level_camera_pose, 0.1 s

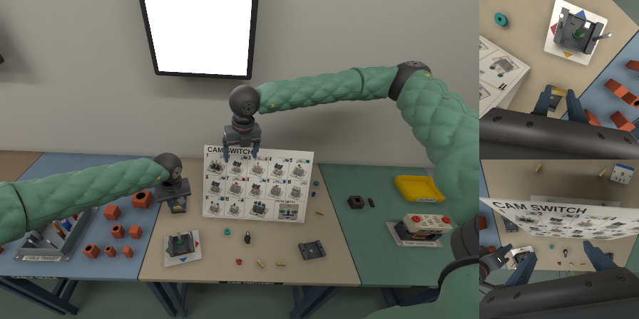R 29 508 555, 0 100 0, 97 0 26, 90. L -196 689 468, 0 100 1, -94 0 -34, 29. Base. Camera 1681, 4 69 73, 100 -5 0
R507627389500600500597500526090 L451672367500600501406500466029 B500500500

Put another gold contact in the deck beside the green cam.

L455666351500600500405500470024
